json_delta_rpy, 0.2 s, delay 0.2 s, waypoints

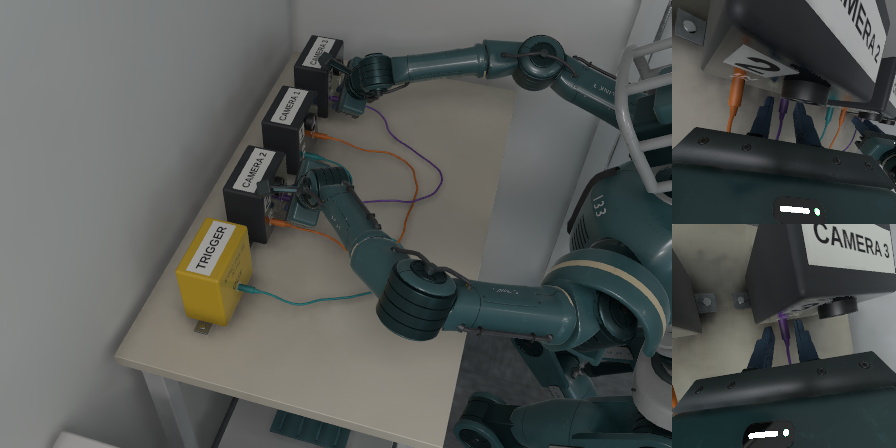R 717 -82 46, 60 -31 -74, 27 -79 55, 28. L 615 217 46, 60 -31 -74, 26 -80 55, 28. Base. Camera 22 942 996, 38 -56 -74, -82 -57 1

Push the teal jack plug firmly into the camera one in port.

{"right": {"position": {"x": -48.5, "y": 7.6, "z": 54.8}, "rotation": {"roll": -0.5, "pitch": 0.4, "yaw": 0.0}}, "left": {"position": {"x": -46.4, "y": 8.7, "z": 53.4}, "rotation": {"roll": -0.2, "pitch": 0.3, "yaw": -0.1}}, "base": {"forward": 0.4, "left": 0.1, "turn_left": 0.0}}
